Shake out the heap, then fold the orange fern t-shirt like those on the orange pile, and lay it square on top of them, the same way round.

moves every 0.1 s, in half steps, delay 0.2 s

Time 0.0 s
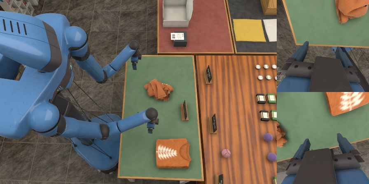C565 R506879365500600500481500402094e430834342 L479879492500600500481500402094e419844445

hold
B500502501
B499508502
B499516505
B498523507
B498530509
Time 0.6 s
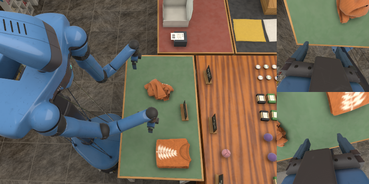C565 R506879367500600500481500402094e430834344 L479879494500600500482500402094e419844446

B497537511
B496541513
B496545514
B496547514
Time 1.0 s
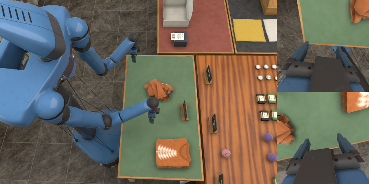C565 R508879386500600500484500401094e433834358 L477879512500600500485500401094e419844460

B496549515
B495549516
B496549515
B496547514
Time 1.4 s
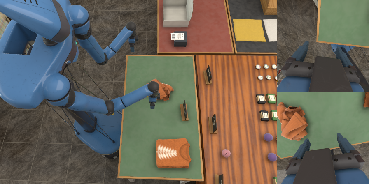C565 R510879413500600500489500401094e436834382 L473879538500600500490500401094e417844483

B496543513
B496538512
B498533510
B498526508
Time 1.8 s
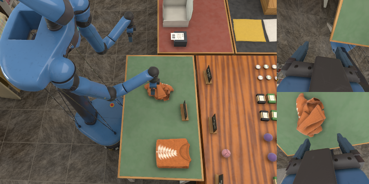C565 R511879440500600499493499400094e438834405 L468880563500600500494500400094e415844505

B498519506
B499512504
hold
hold
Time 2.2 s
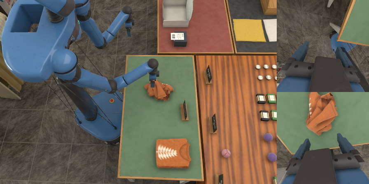C565 R510879453500600499496499400094e439834419 L465880575500600500496500400094e413844518

hold
R503502495500494500500
R506504498497486499500
R506506498497484497500
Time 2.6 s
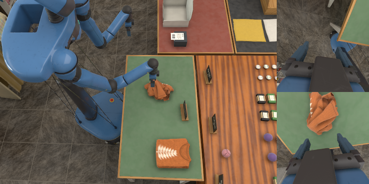C565 R510879453500600500496500400094e439834420 L465879575500600500496500400094e413844520

R506508498497482499496
R506508494497480499500
R510508491499478496494
R510510491499478496504
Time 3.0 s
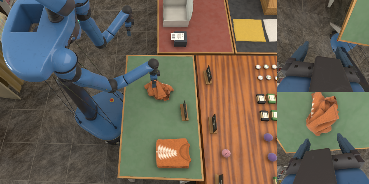C565 R512881453501600498510498401094e439834420 L465879576500600500496500400094e413844520

R508510493497476497490
R511510494497474497500
R511510494497474497500
R510510492497472497500
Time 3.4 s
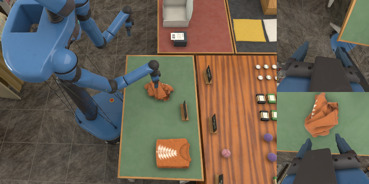C565 R514883451505600497528495404083e439834420 L465879575500600500496500400094e413844520

R510510491497472497500
R511512490497472497500
R512512492497470497496
R512512492497468497500
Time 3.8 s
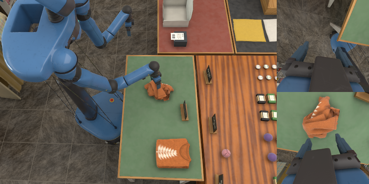C565 R517886449508600495548492412083e439834420 L465879575500600500496500400094e413844520

R514512491496468495493
R512512492494470496500
R512512492495470497495
R513512494497468497500
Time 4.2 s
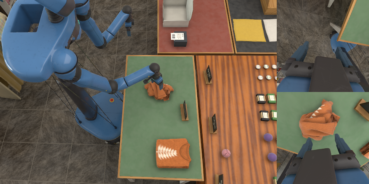C565 R520889447511599495567488427076e439834419 L465879575500600500496500400094e413844520

R512512492497468497500
R512512492496468495500
R514512491496468495495
R512512492497468497500
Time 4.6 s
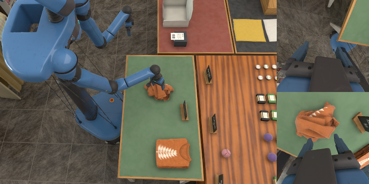C565 R522892446515599495583485446073e440834418 L465879575500600500496500400094e413844520

R512512492497468497500
R512512492497470497500
R513512494497470497496
R513510494496470495500
